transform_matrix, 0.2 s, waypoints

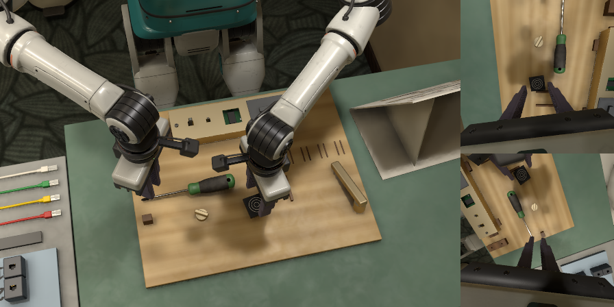R 532 -178 952, 0 0 -100, 85 -52 0, 18. L 560 32 865, 1 0 -100, -99 -16 0, 56. Base. Camera 957 -140 1904, -43 12 -89, 21 98 3
right matrix: 0.520 0.854 -0.004 0.532 0.854 -0.520 -0.002 -0.178 -0.004 -0.002 -1.000 0.952; gripper: 0.018
left matrix: 0.159 -0.987 0.005 0.560 -0.987 -0.159 -0.002 0.032 0.003 -0.005 -1.000 0.865; gripper: 0.056
base: 0.000 0.000 0.000

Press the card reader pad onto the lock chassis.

right matrix: 0.520 0.854 -0.004 0.532 0.854 -0.520 -0.002 -0.179 -0.004 -0.002 -1.000 0.952
left matrix: 0.159 -0.987 0.005 0.561 -0.987 -0.159 -0.003 0.031 0.004 -0.005 -1.000 0.837
base: -0.001 0.000 0.000
